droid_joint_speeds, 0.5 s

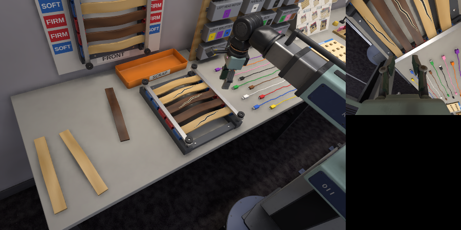R joints 81 96 49 49 0 -96 -50, 139 -549 957, 0 0 -100, -51 -86 0, 44. Torso joints 638. Base. Camera 726 -148 1517, -43 -47 -77, -84 53 14

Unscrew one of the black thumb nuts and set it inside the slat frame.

[-0.26, -0.03, -0.019, -0.019, 0.00, 0.04, 2.12, 0.55, 0.000, 0.000, 0.000, 0.000]
